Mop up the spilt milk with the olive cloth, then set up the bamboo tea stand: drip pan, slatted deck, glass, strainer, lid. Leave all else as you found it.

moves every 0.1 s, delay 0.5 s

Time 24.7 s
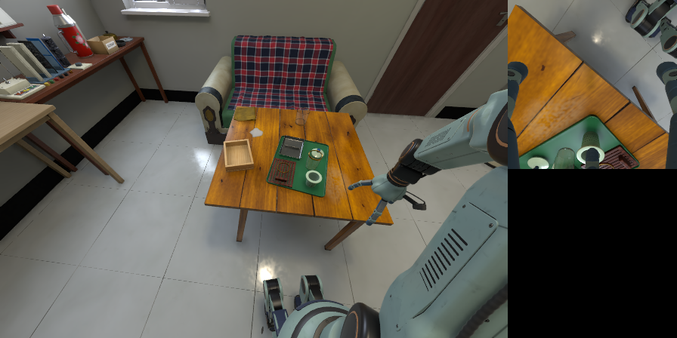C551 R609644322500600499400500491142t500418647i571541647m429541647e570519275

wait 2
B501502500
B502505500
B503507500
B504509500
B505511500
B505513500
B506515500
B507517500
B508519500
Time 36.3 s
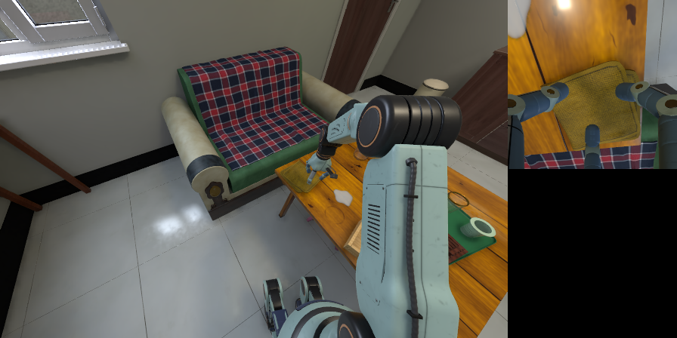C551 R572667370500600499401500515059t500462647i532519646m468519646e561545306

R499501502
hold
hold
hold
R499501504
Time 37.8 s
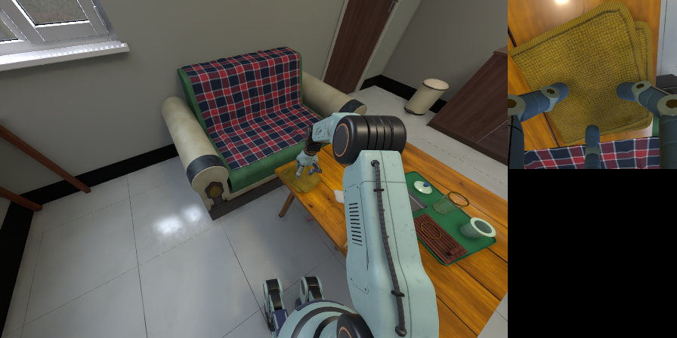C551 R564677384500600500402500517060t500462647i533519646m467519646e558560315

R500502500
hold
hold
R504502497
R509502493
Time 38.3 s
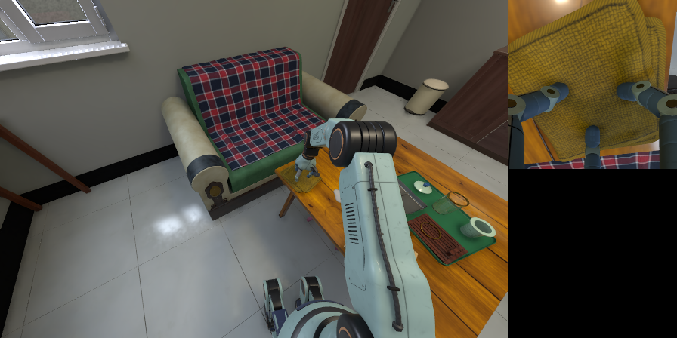C551 R564683384500600500402500517060t500462647i533519646m467519646e558565317

R517502486
R523503481t500499500i501499501
R527502479m500499501
R528502478t500498500
R528503478
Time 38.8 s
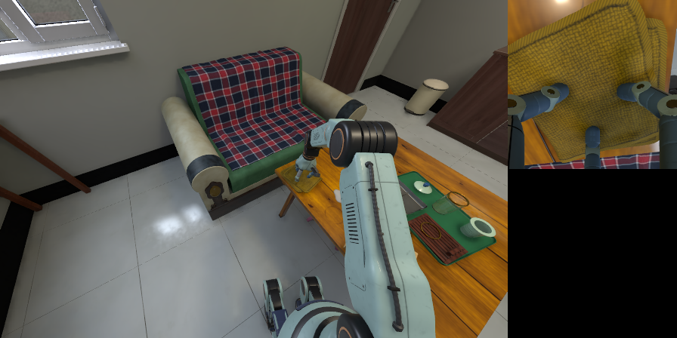C551 R565683383500600501402500517059t500463647i532520646m467519646e558565317

R528503477i502498500
R527502477t500498500m500499500
R527503478
R524503480t500498500
R521502483i502499501
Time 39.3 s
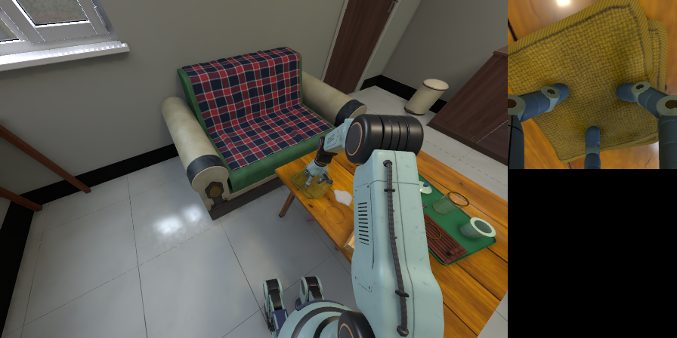C551 R578683374500600501402500517059t500463646i532520647m467519647e564559314

R519502484
R520503484
R519503485i502499501
R519503484
R519503485t500499501
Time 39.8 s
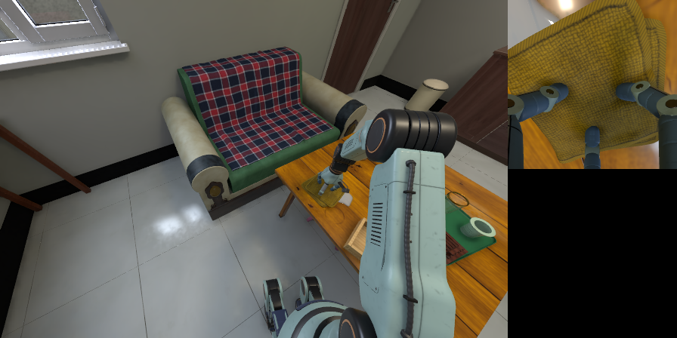C551 R591683363500600501402499517059t500462646i532519646m467519647e571554310

R519503485
R519503485i503500500m500500499
R519503485
R521503489
R521502496
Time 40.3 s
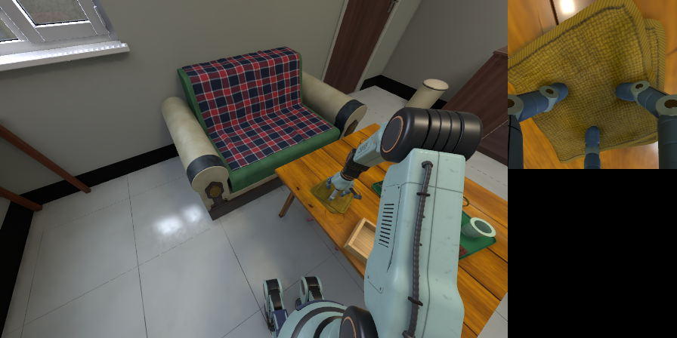C551 R601683355499600501402499517060t500462646i532519647m467519647e577552307

R520502507t500497501
R516502517m500499501
R506503522
R494502523i499499500
R482502515t500498500m498500501
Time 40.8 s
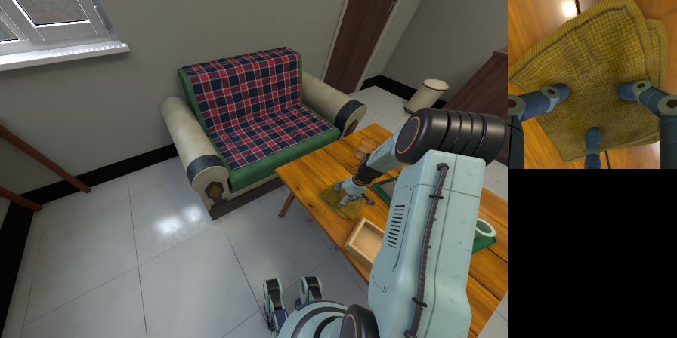C551 R611683349499600501402499518060t500463647i534520646m467519646e582551305

R474503503i498501501
R477503488t500502499m497502501
R485503477i499503501m498503501
R499502476t500503499i501503501
R511503481i503503501m500503500
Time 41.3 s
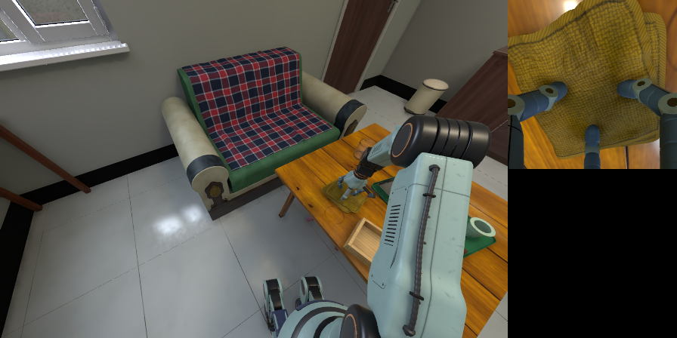C551 R613683358500600500402500517061t500460647i535517646m469517646e584556307

R520503490t500501500i504502501
R523503499i504501501
R521502511m501499500
R515502521i502499501m500498500
R507503525t500498501i501498500
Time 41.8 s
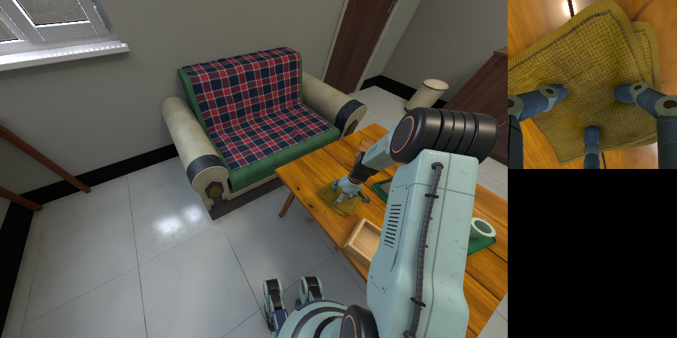C551 R607683351500600501402500517059t500462646i530519646m465520647e580551306

R497503524i500498500m499498500
R484502516i498499500
R474503507
R472503494i498501500m498501501
R476503483
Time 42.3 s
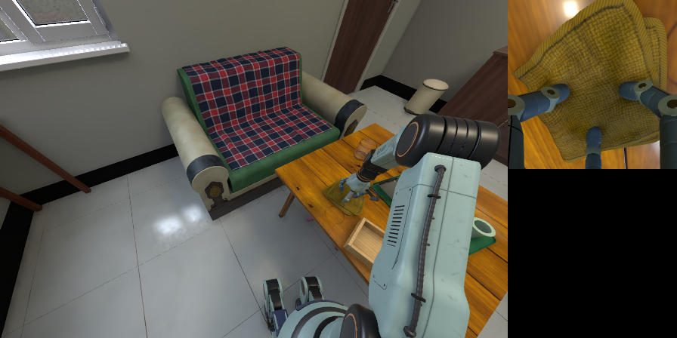C551 R616683355499600500402499517061t500463646i535521647m468520646e585555306

R487503474i501503501
R498502472t500502500i502503501
R511503478m501502500
R521503488i503502501
R524503498t500499500i504501501
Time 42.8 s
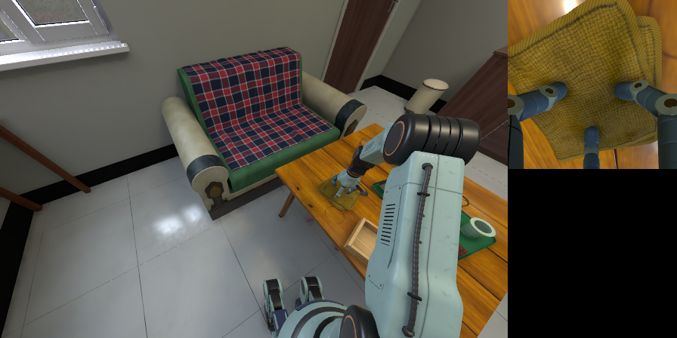C551 R607683358500600500402500517059t500460647i532517646m467518647e580555308

R522503506m501499500
R518502516t500497500i502498500m501498500
R514503524i501497500m500498500
R503503526m499498500
R490502524t500498500i499498500
